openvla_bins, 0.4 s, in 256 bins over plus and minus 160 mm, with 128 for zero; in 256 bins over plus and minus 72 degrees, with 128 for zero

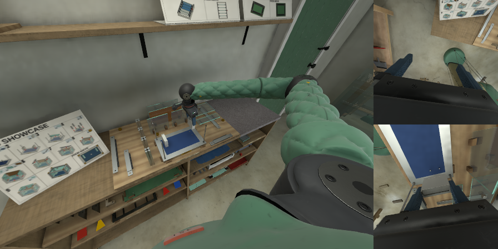R 29 -27 794, 13 67 73, -45 -61 65, 63. L -733 51 97, 0 72 69, 89 -31 33, 110. Base. Head -27 43. Camera 1539, 0 -72 -69

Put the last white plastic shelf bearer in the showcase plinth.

128 161 160 128 128 128 125 127 128 129 128 128 128 255 128 128 128 128 128
